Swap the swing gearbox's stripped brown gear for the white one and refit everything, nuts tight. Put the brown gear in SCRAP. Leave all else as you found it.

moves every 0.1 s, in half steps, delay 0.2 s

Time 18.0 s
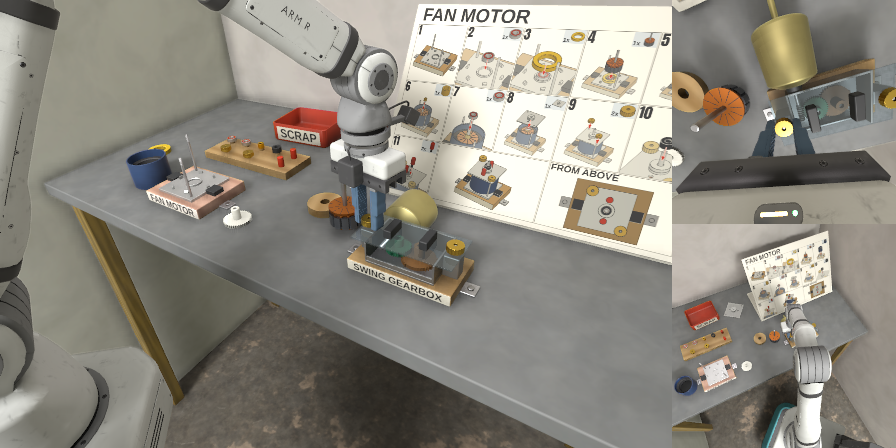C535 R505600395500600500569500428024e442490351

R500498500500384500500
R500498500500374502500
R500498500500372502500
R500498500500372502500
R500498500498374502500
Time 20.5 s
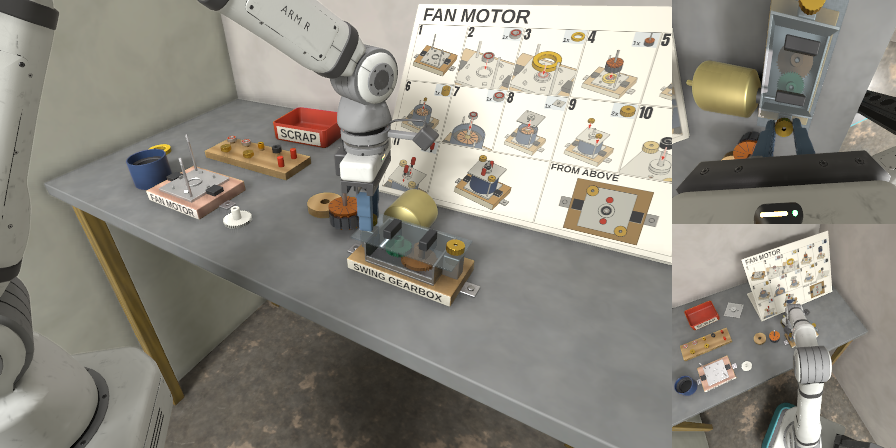C535 R505599395500600500479500402024e441490351

R500500500498448500500
hold
R500500500498496500500
hold
hold
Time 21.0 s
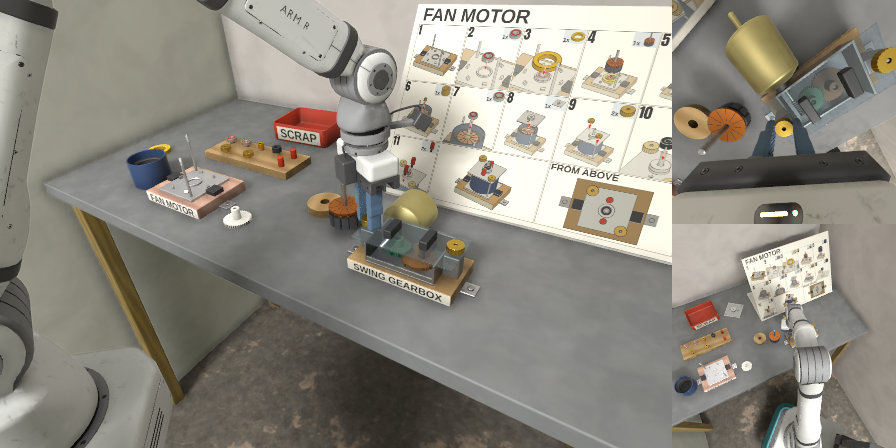C535 R505599395500600500541500409024e441490351

R500500500498500500510
hold
hold
hold
R500498500500506500500
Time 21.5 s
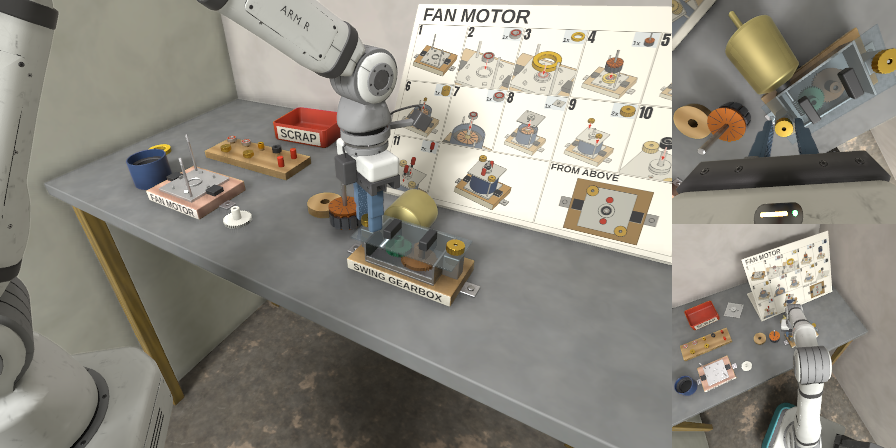C535 R505600395500600500541500409034e441490351

R500498500500532500500
R500500500500566498500
R500500500500596498500
R500500500500616498500
R500500498500624500500
